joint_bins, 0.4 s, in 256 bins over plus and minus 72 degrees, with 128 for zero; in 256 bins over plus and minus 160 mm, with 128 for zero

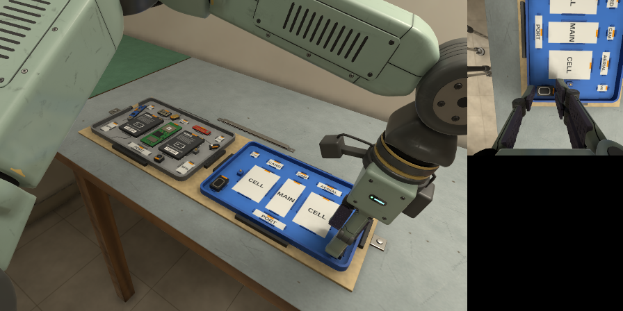R joints -8 118 93 113 66 85 -173, 522 -310 37, 5 13 -99, 95 -32 1, 37. Torso joints 587. Camera 219 -205 381, 77 16 -62, 26 -96 7

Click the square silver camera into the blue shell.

109 120 113 138 134 138 154 79 128
